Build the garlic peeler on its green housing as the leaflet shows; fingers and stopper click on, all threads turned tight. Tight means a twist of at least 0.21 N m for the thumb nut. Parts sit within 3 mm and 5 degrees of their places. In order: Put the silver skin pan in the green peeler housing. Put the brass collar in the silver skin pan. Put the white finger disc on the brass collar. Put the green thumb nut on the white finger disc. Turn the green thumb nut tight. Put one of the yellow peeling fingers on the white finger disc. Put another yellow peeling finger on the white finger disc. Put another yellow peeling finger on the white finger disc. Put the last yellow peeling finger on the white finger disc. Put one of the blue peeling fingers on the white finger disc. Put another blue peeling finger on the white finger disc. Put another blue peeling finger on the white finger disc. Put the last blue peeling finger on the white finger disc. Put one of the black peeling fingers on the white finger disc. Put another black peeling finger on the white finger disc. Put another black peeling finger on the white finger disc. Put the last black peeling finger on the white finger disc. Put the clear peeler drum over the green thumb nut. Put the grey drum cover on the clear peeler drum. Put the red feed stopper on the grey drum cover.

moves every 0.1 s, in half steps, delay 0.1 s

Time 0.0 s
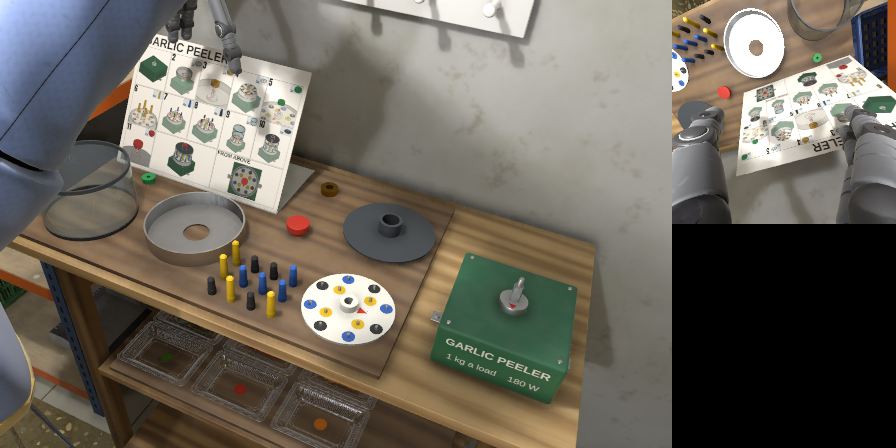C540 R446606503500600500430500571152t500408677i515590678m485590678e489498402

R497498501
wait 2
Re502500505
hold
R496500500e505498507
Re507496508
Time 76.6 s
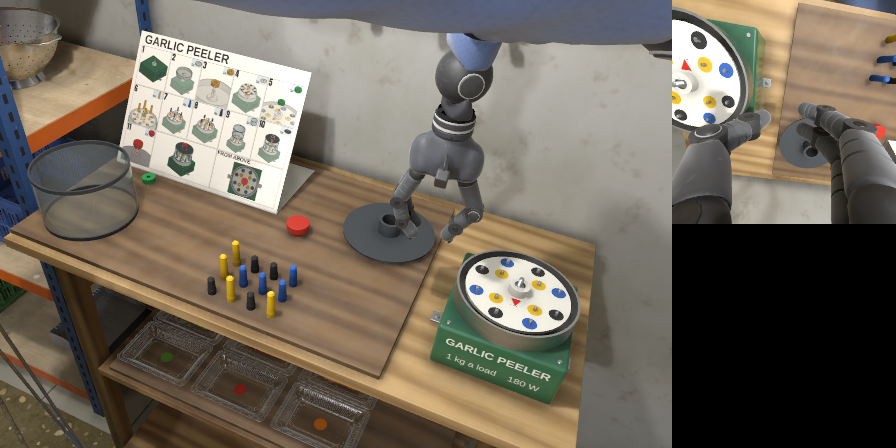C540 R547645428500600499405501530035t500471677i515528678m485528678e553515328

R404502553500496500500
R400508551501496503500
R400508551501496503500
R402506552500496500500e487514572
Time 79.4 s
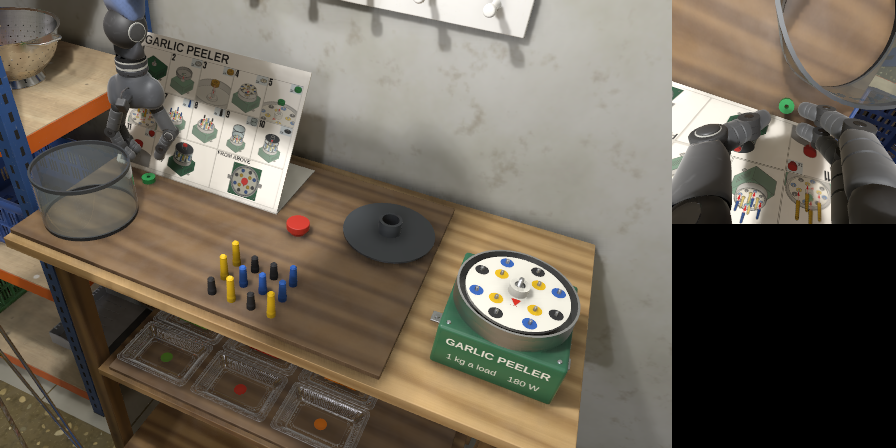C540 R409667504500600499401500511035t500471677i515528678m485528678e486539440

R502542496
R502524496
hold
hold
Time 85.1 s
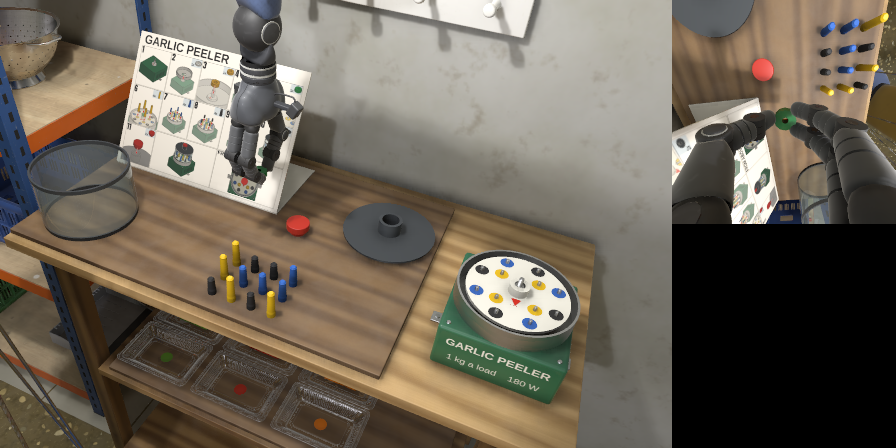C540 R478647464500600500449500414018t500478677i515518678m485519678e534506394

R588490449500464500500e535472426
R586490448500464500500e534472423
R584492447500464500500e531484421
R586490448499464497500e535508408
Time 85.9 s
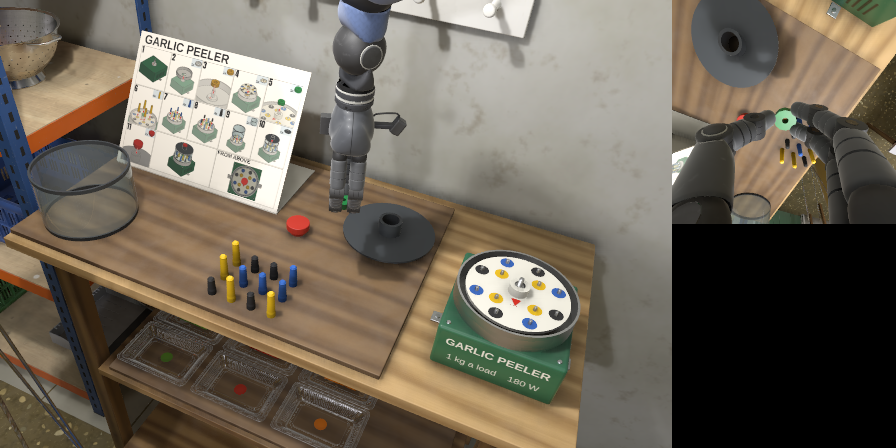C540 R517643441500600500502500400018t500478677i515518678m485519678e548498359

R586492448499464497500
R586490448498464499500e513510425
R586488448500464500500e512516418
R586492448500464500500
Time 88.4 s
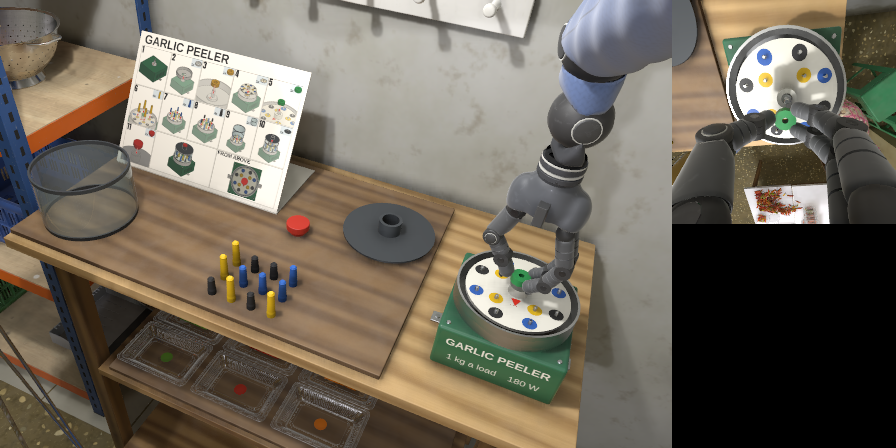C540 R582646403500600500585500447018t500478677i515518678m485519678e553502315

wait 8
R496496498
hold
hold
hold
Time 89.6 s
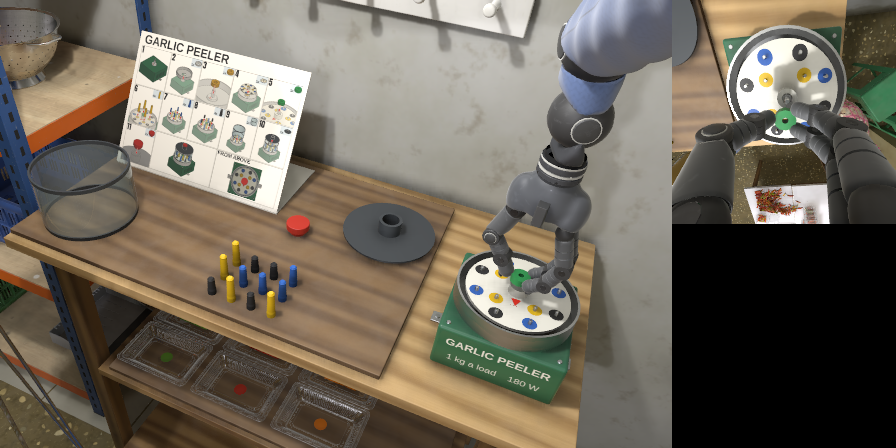C540 R582646403500600500585500447018t500478677i515518678m485519678e553502315

R502496508
R508498515
R509500516
R509500516
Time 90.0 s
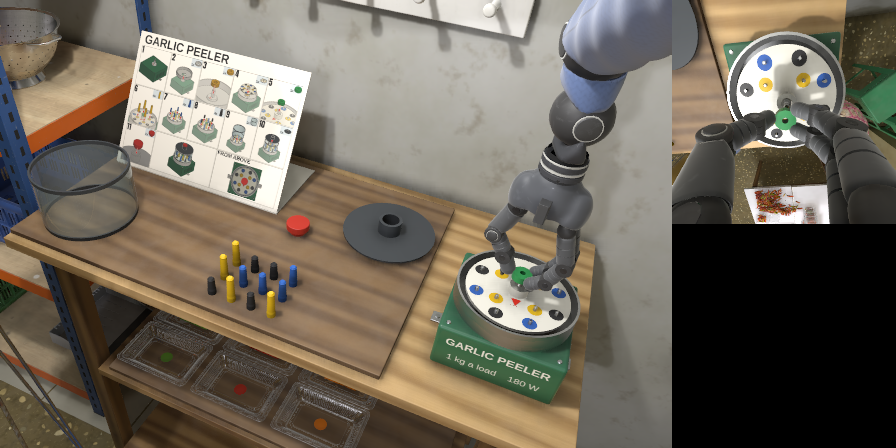C540 R584646405500600499585500447018t500478677i515518678m485519678e553502317

R506500510
R501504503
R496506498
R496506500
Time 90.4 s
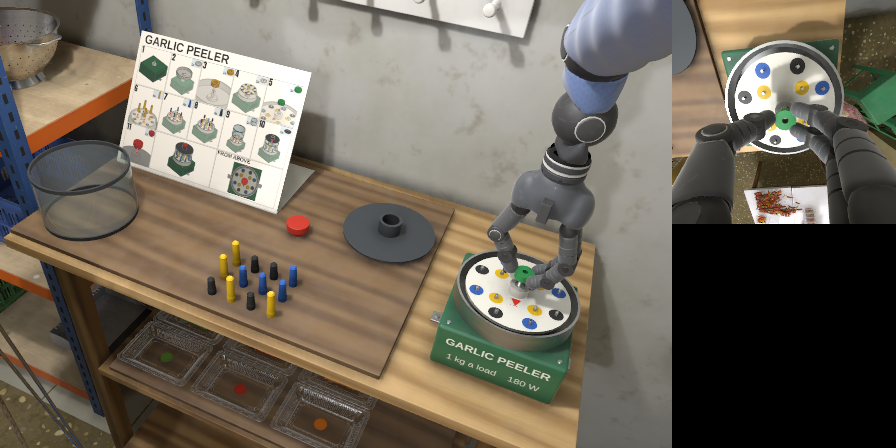C540 R585647407500600499585500447018t500478677i515518678m485519678e553503320

R496504500
hold
hold
hold
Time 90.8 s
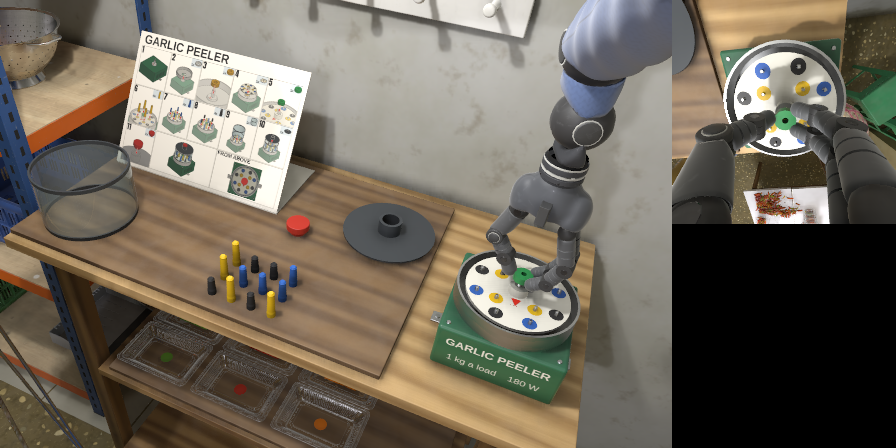C540 R585648407500600500585500447018t500478677i515518678m485519678e553504320

R496504498t500511496i500493498m500491497
R496512498t500512496
R496510500
Ri500492497
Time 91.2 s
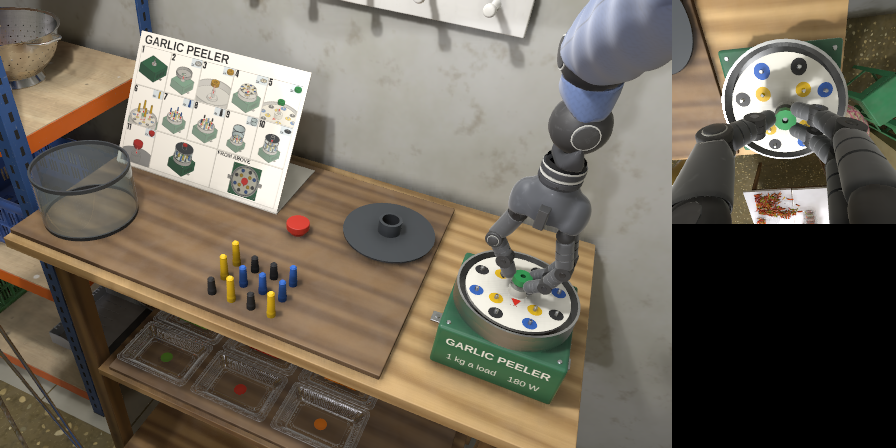C540 R585650407500600500585500447017t500478676i515518678m485518677e553505320

hold
hold
R496502498502542501500
R496502498502586501500e501528489
R498502499500602500500
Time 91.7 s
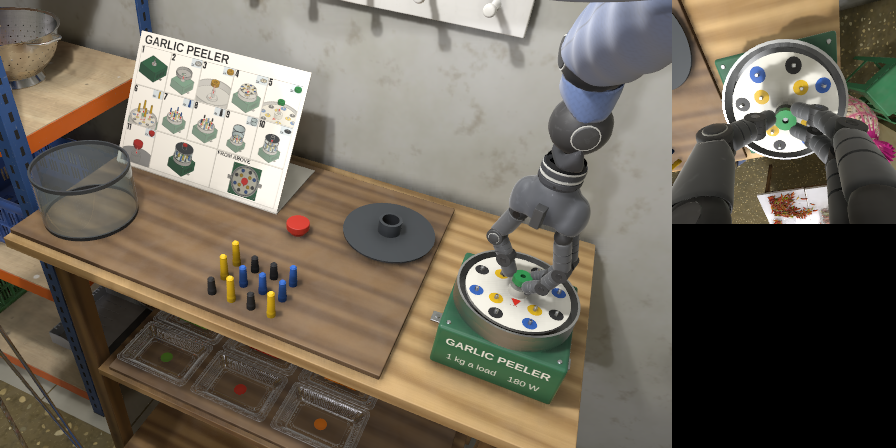C540 R585650407500600500572500431017t500478676i515518677m485518677e553506319

R498502499500602500500
R497502501500604500500
R498502499500604500500e501530498
R498502499500602500500
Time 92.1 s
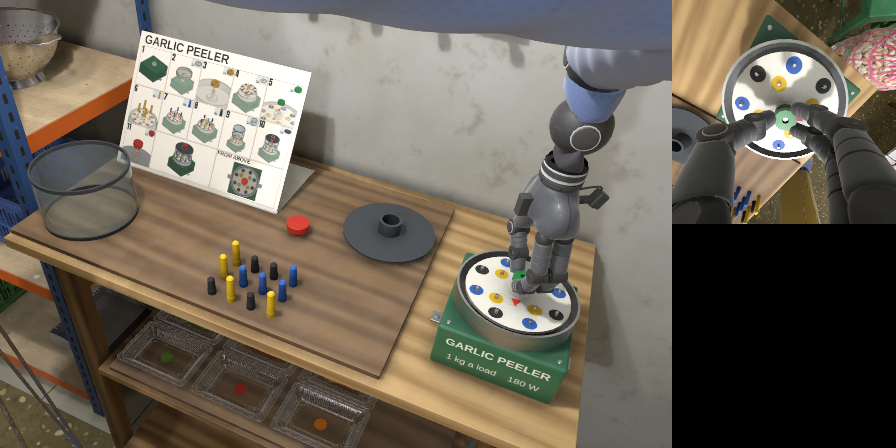C540 R586650407500600500504500400017t500478676i515518677m485518677e553512317

R496500498500598500500
R498502499500598500500
R498502499500598500500
R496500498500598500500e499526497
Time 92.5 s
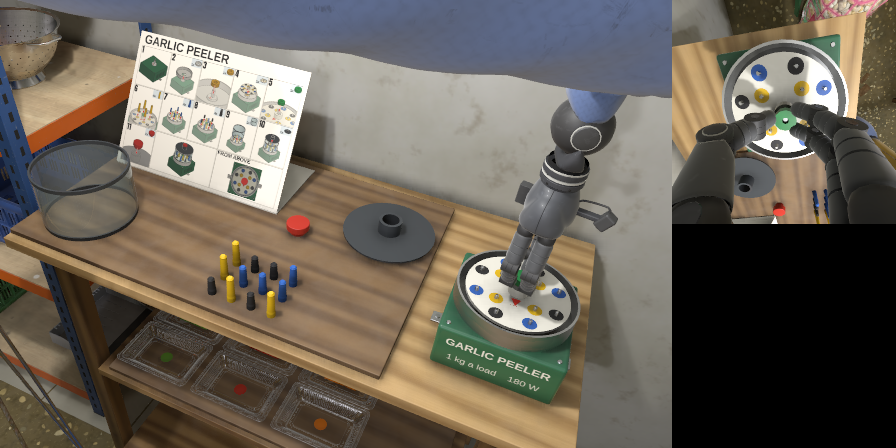C540 R586650407500600500436500424017t500479676i515518677m485518677e553517315

R496500498500600500500
R496502498500598500500
R496502498500598500500e498522499
R497500496500598500500
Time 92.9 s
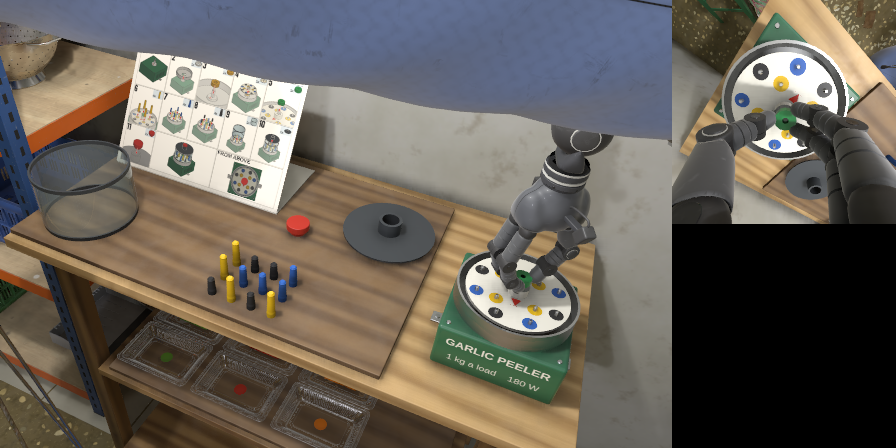C540 R586650406500600500401500486017t500478676i515518677m485518677e553522312

R496502498500598500500
R496502498500598500500
R497500496500598500500e496524498
R496500498500598500500
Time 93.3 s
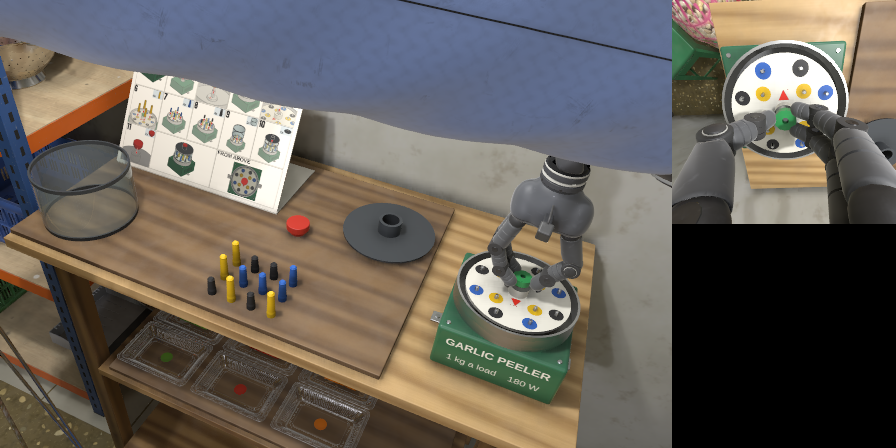C540 R586650406500600500417500556017t500479676i515518677m485518677e552526311

R496502498500600500500
R495500497500600500500e498520499
R495500497500598500500
R496500498500598500500
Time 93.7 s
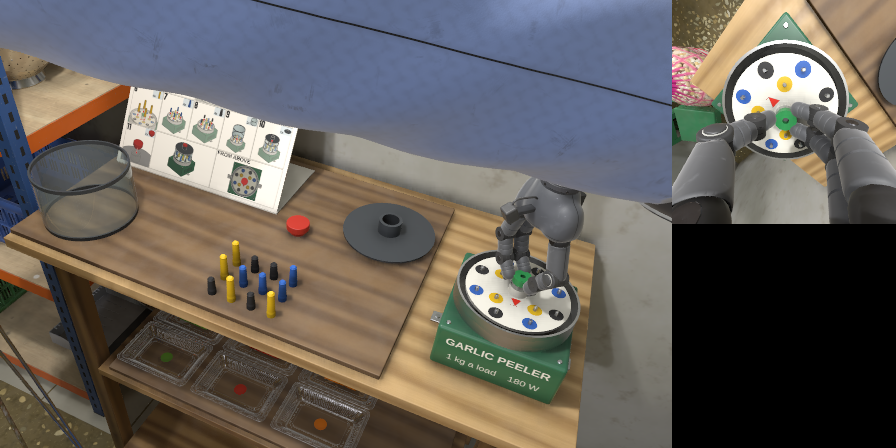C540 R585650406500600500476500597017t500479676i515518677m485519677e551529309

R496500498500598500500
R495500497500598500500e497518501
R496502500500598500500
R496500500500598500500
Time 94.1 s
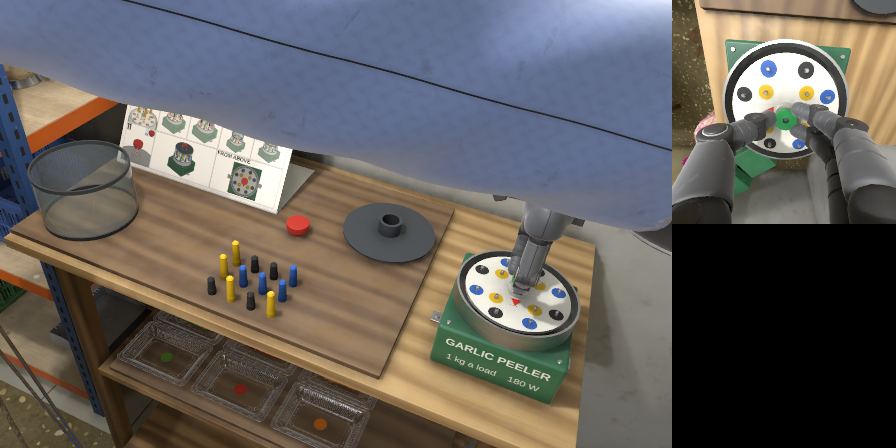C540 R585650406500600500547500588017t500479676i515518677m485519677e551533308

R496500500500598500500t500510497i500492498m500492498
R496502500499598502500t500504499i500496499m500496499e496516503
R496500500499598502500t500499500i500501500m500501500
R496500498500578500500t500498500i500502500m500502500
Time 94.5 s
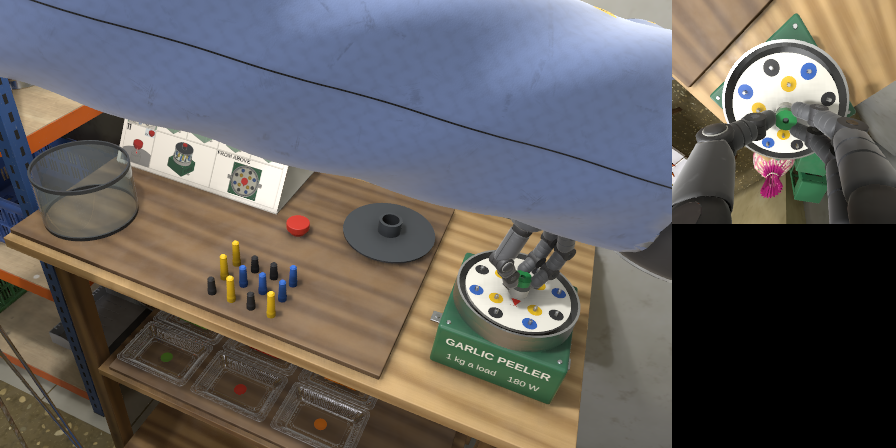C540 R585650406500600500594500534018t500478677i515518678m485519677e550537308

R496500498500538500500t500497500i500503500m500503500
R496500498500510500500t500496500i500504500m500504500
Ri500504500
hold
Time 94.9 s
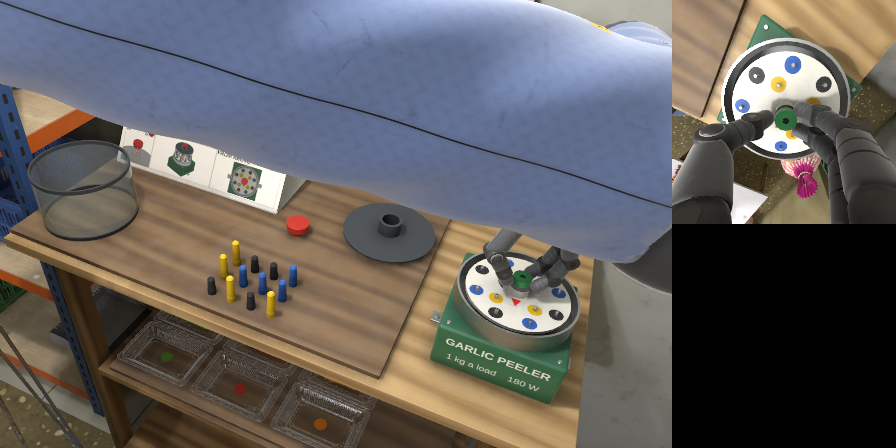C540 R585651406500600500600500509025t500474677i515522678m485523678e550538308

hold
R496496500i500501500m500501500e502492505
R496498500500482500500i500501500m500501500e506476510
R498498499500450500500i500501500
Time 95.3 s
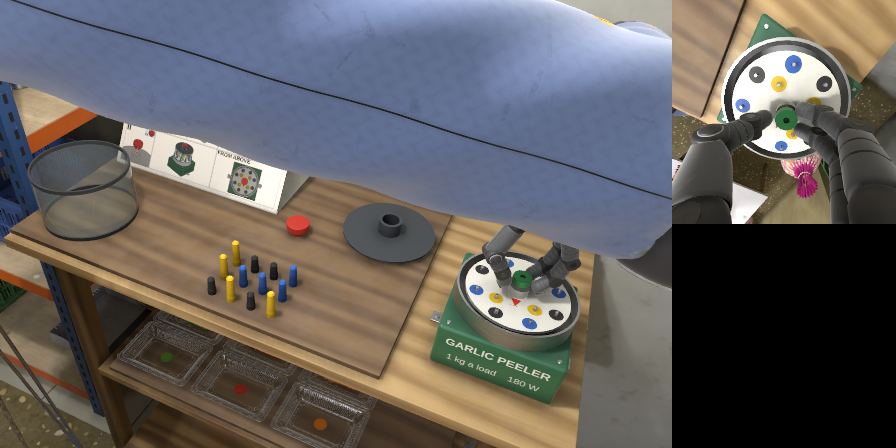C540 R585651406500600500599500511029t500473677i515524678m485524678e550538308

R498496499500426500500t500499500i500501500m500501500e503482506
R496496498500414500500
R498494499501408498500
R499496497501404498500
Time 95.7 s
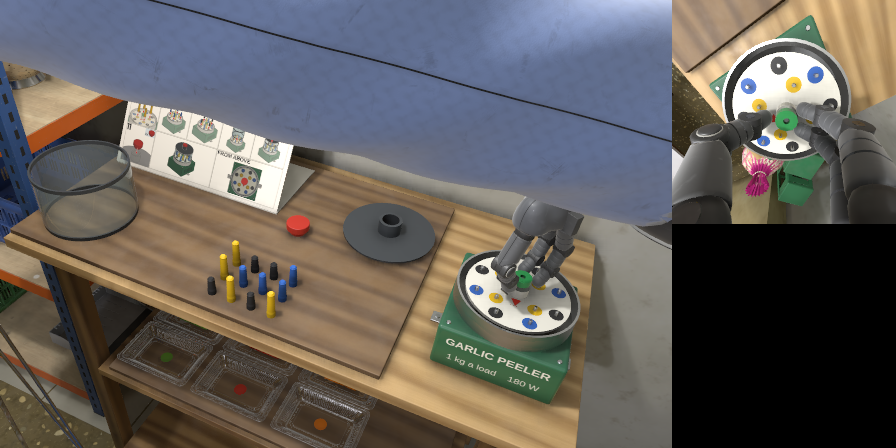C540 R585651406500600500578500562030t500473677i515525678m485525678e551532309

R501496498500404500500e503484511
R498498499500406500500
R499496502500406500500
R500496500498404499500e502486513
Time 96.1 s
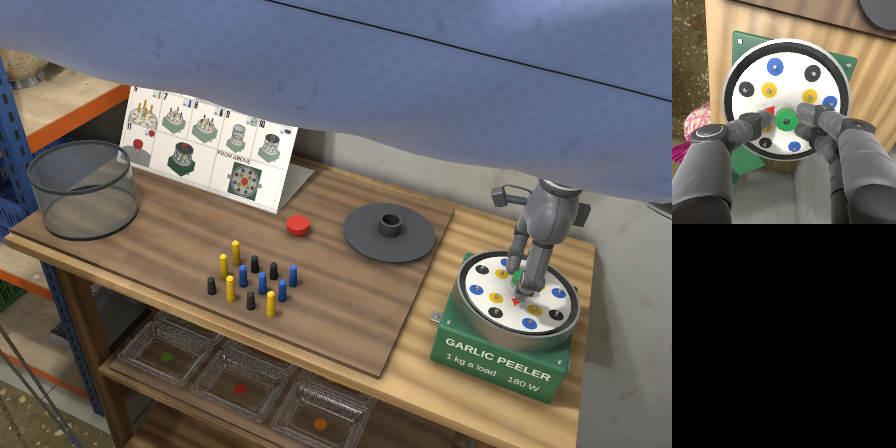C540 R585651406500600500518500598031t500472677i515526678m485525678e551529309

R498496499499404497500
R497496501501404498500e503484511
R497496501500404500500
R499496502500404500500
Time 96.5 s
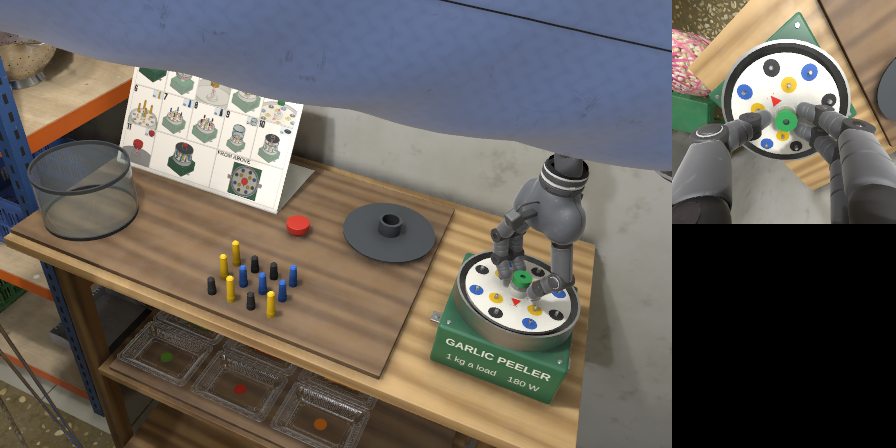C540 R586651406500600500448500585031t500472677i515526678m485525678e552525310

R499496502500406500500e503482515
R499496502500404500500
R499494502501402498500
R496496503501402498500
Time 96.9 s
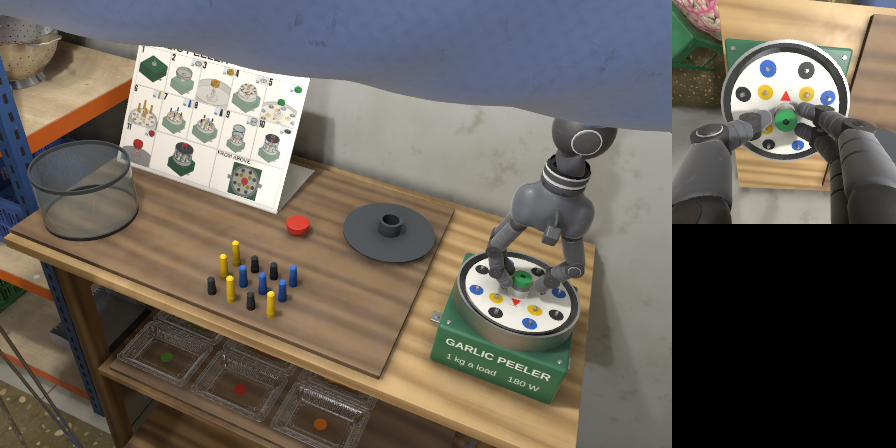C540 R586651406500600500404500529031t500472677i515526678m485525678e553521313

R495496502498406499500e501482519
R495496502498410499500
R498496504501412498500
R496498500500408500500
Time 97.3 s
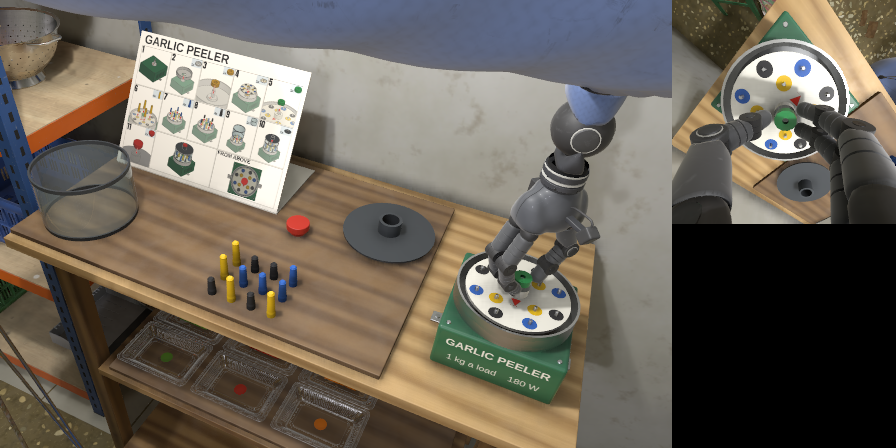C540 R586651407500600500408500460031t500472677i515526678m485525678e553516315

R496496500500404500500
R496494503500402500500
R496496500500400500500
R495496502501400498500
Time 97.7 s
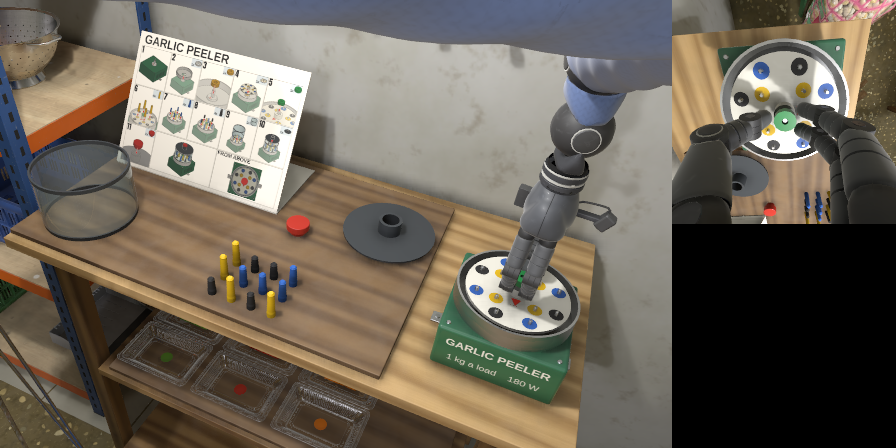C540 R586651407500600500458500409031t500472677i515526678m485525678e553513317

R493496501501400498500
R496496500500400500500
R496496500500400500500e500476521
R496496498500400500500
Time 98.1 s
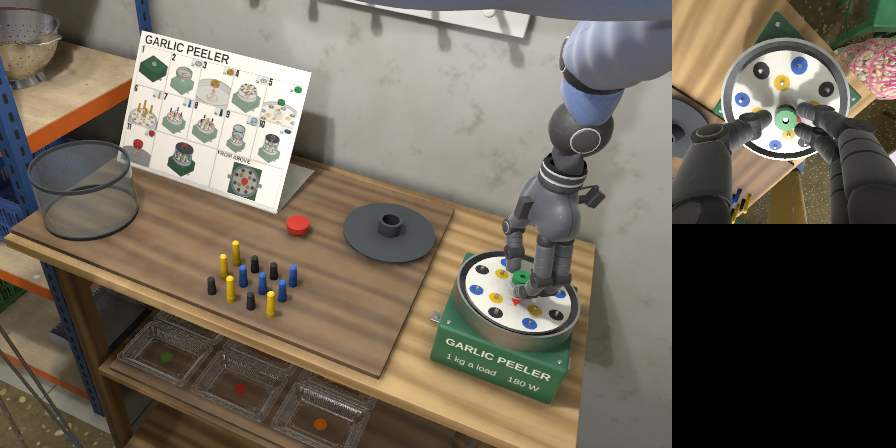C540 R585651407500600500532500405031t500472677i515526678m485525678e553508319

R496494498501400498500
R496496500501426498500
R494498499498466499500
hold
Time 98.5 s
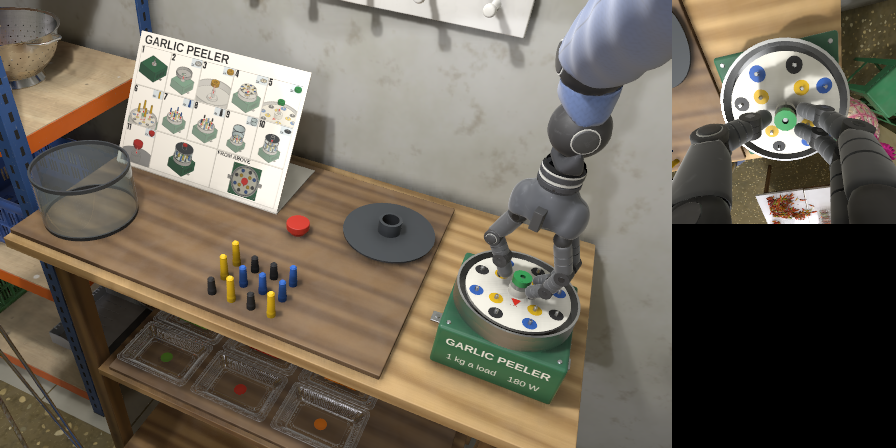C540 R585651407500600500580500441031t500472677i515526678m485525678e553503321

R497496501500500500500t500501500
Rt500505500i500496500m500496500
hold
Rt500505500i500496500m500496500
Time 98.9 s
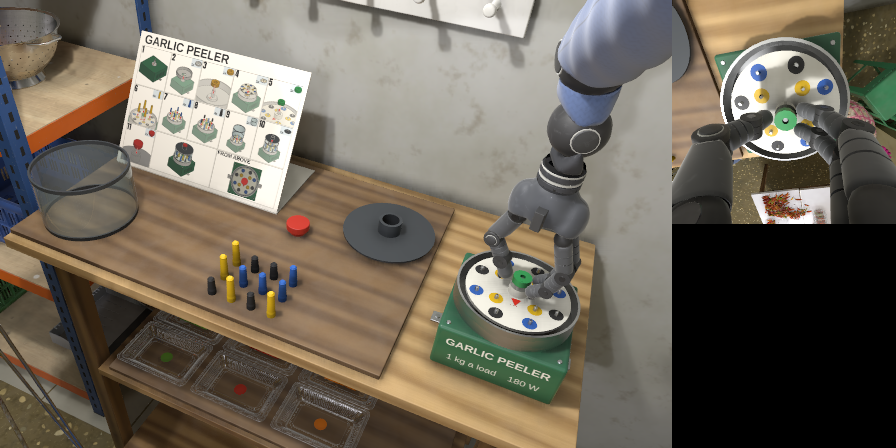C540 R585651407500600500581500441027t500475677i515524678m485524678e553502322

Rt500505500i500496500m500496500
Rt500501500i500496500m500496500
Ri500501500m500496500
Rt500505498i500497499m500498499
Rt500510496i500494498m500496498
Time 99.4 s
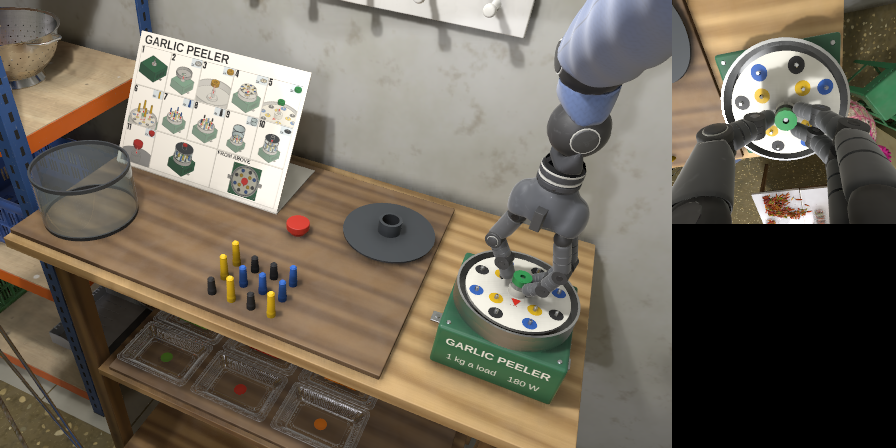C540 R585651407500600500581500441021t500477677i515521678m485519678e553502322

Rt500512496i500493498m500495498
Rt500509497i500495498m500496499
Ri500495498
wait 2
R498496499500542500500e501512503
R500496500500584500500t500510497i500493498m500494498
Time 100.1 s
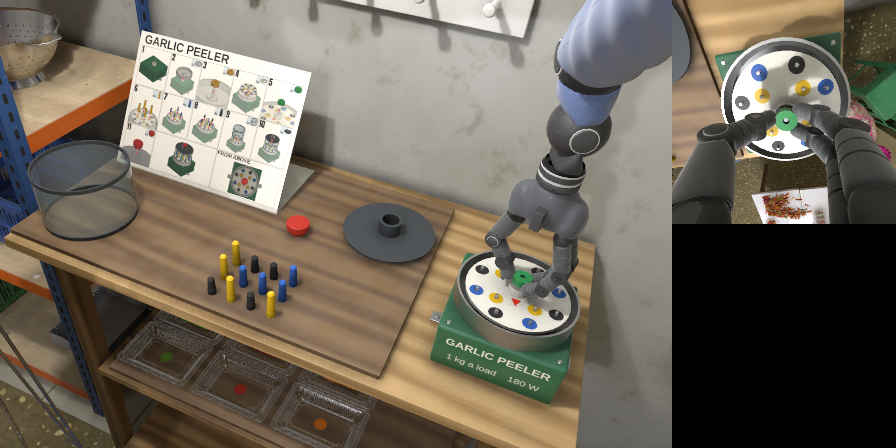C540 R585651407500600500579500438018t500479676i515520678m485519678e553502322

R500496500500600500500t500511496i500492498m500493498
R500496500500600500500t500512496
R498496499500600500500
R499496497500600500500e502530492
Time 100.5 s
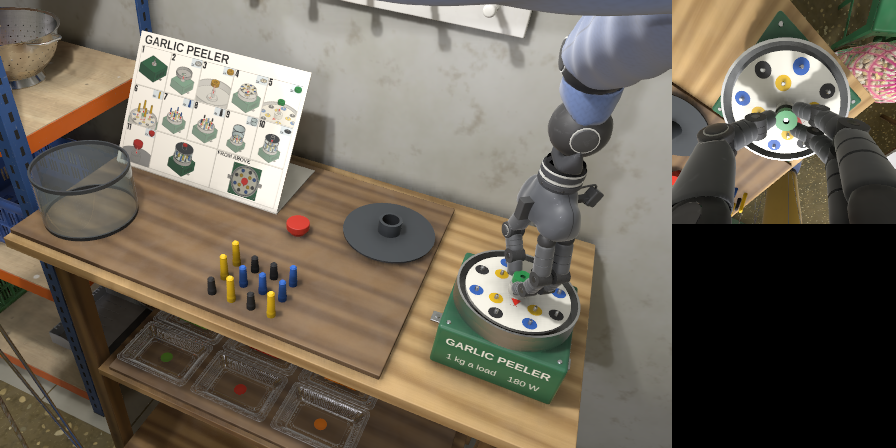C540 R585651407500600500517500401017t500480677i515520678m485519678e553508319

R499496497500600500500m500493497
R499496497500600500500
R499496497500600500500e501526498
R497496496500600500500
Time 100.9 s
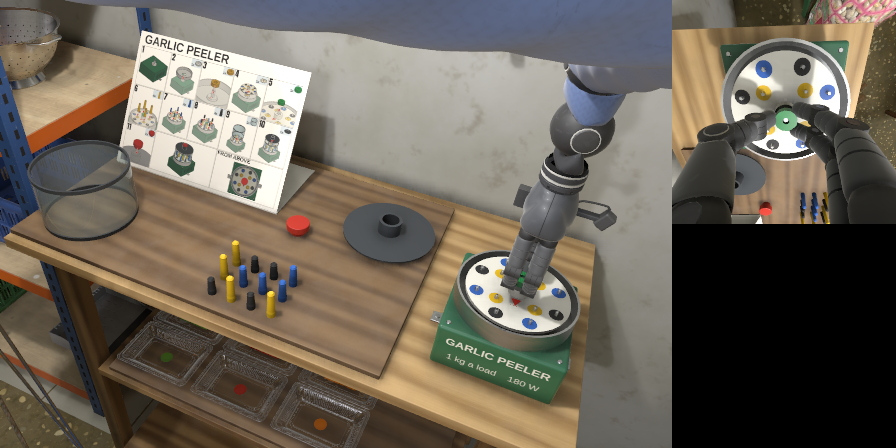C540 R586651407500600500445500417017t500479677i515519678m485519677e553514316

R497496496500600500500
R497496496500602500500
R497496496500600500500e500526500
R496496495500600500500
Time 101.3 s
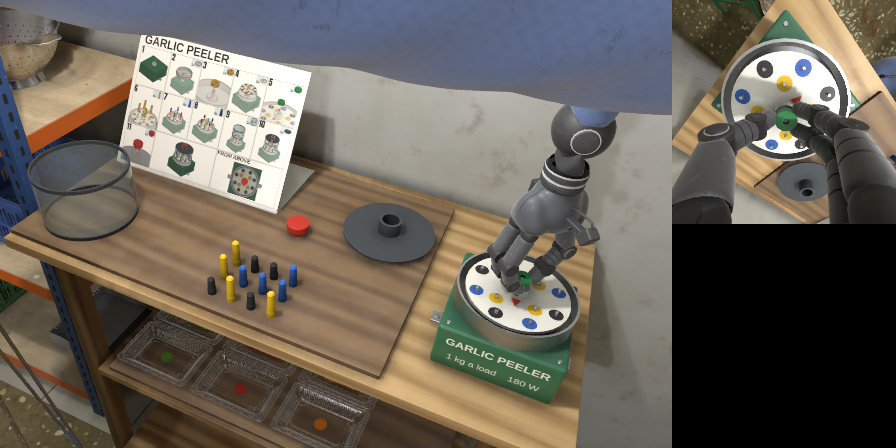C540 R586651407500600500403500478017t500480677i515520678m485519677e553519313

R495496497500600500500
R495496497499598502500e497522501
R495496497499596502500
R495496497500594500500
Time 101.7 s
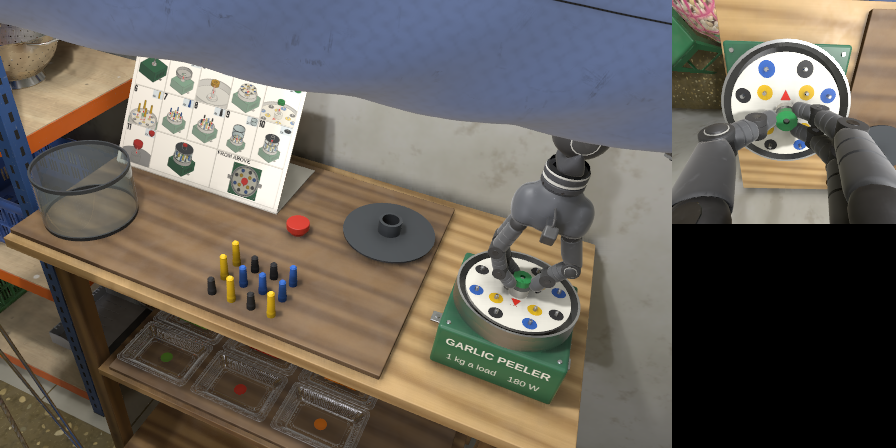C540 R586651406500600500413500550017t500480677i515520678m485519677e552523312

R492496498500594500500
R494494499500596500500e498518499
R494496499500596500500
R494496499500594500500
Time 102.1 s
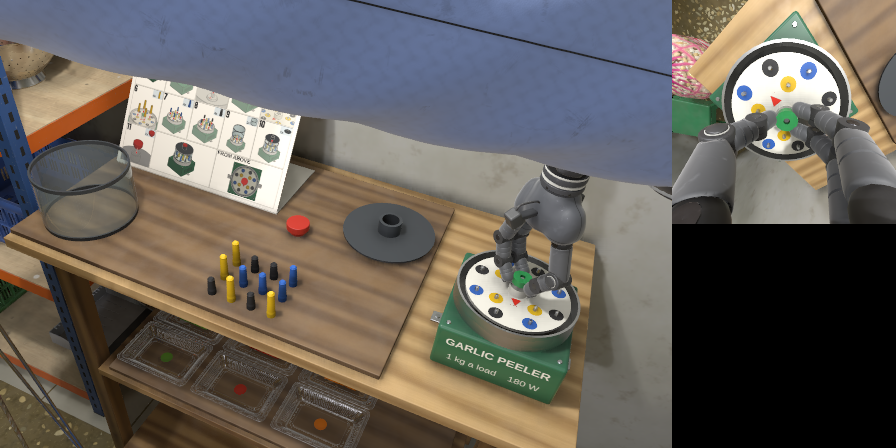C540 R586651406500600500467500595017t500480677i515520678m485520677e552527310

R494494499500596500500e497518501
R493496501500596500500
R495496502500596500500
R495494502500594500500
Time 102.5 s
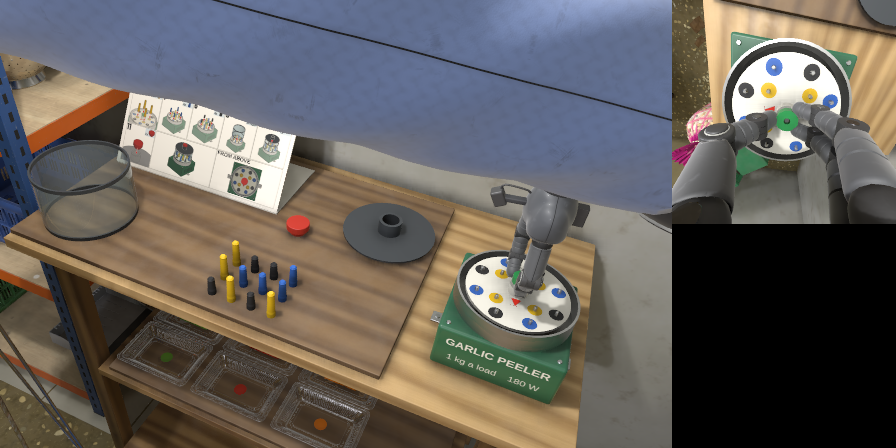C540 R585651406500600500538500593017t500481676i515520678m485520677e551531309

R495494502500594500500e498516504
R496496503500596500500t500507497i500494497m500494498
R496494503500596500500t500502499i500498499m500498499
R497494501500592500500t500499500i500501500m500501500e496518503
